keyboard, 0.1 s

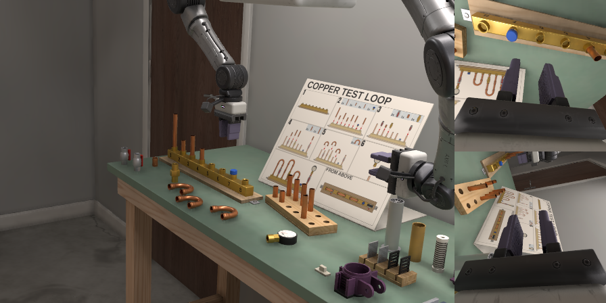R 354 353 1257, -57 1 82, 0 -100 1, 27. L 25 414 1735, 0 100 0, -58 0 82, 30. Base. Camera 586, 1 26 97, 100 -5 0

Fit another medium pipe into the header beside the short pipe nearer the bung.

L> d13 f3 s20
